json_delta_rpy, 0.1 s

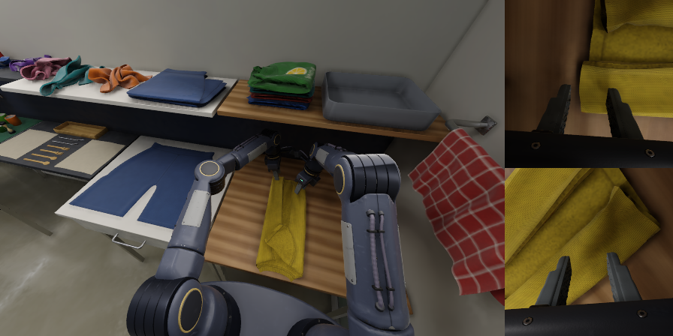R 590 -64 818, -1 16 -99, 82 -57 -10, 37. L 672 49 795, 0 -24 -97, -100 0 0, 37. Base. Head 14 46. Camera 53 20 1468, 67 17 -72, 25 -97 0

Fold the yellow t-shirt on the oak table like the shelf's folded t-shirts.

{"right": {"position": {"x": 13.4, "y": -4.5, "z": -1.8}, "rotation": {"roll": 0.7, "pitch": -1.2, "yaw": 4.6}}}
